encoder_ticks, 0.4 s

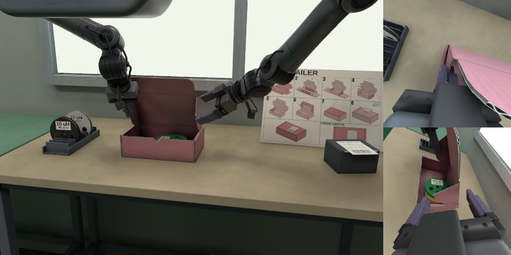R joints 72 55 -123 99 9 16 22, 468 -134 1015, 29 83 -48, 85 1 53, 92. L joints 75 28 -115 111 -55 -60 171, 457 114 995, 60 2 -80, 10 -99 5, 6. Torso joints 608. Base. Camera -644 -338 1285, 94 20 -28, 21 -98 0
2864,2670,649,3178,2147,2232,2297,92,2902,2372,743,3314,1423,1370,3989,6,608,0,0,2048

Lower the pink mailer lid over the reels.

2830,2593,663,3128,2167,2198,2312,52,2901,2372,741,3314,1429,1368,3988,0,608,0,0,2048
